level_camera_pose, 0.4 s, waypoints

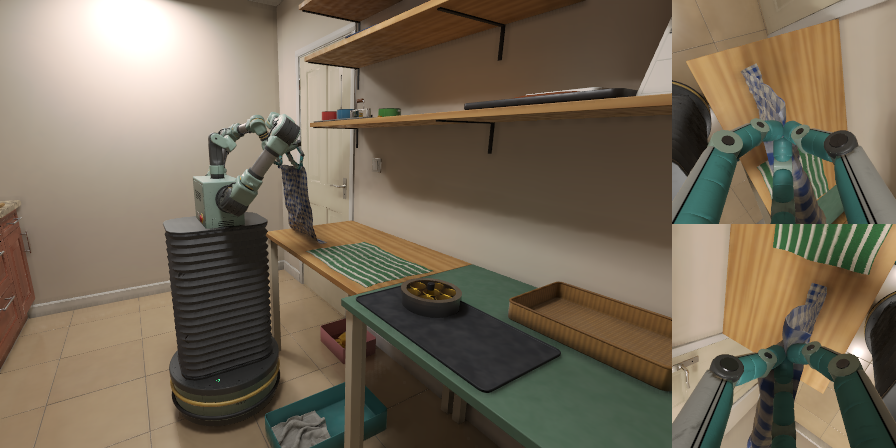R -183 129 1754, 43 87 25, -85 48 -20, 0, tips 0 -7 147, 9 6 147, -4 2 145. L -316 129 1979, 43 87 25, 59 -48 65, 0, tips 0 7 147, 7 -5 146, -7 -5 147. Base. Camera 546, 0 24 97, 100 -1 0
R454532689543587525415548480000t500500500i500500500m500500500 L421532745543587525559452565000t500500500i500500500m500500500 B500500500

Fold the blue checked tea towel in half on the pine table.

R449519688550581529419556483027t500523485i472483477m527485477 L416519745550581529555444562028t500476485i472516478m529519476
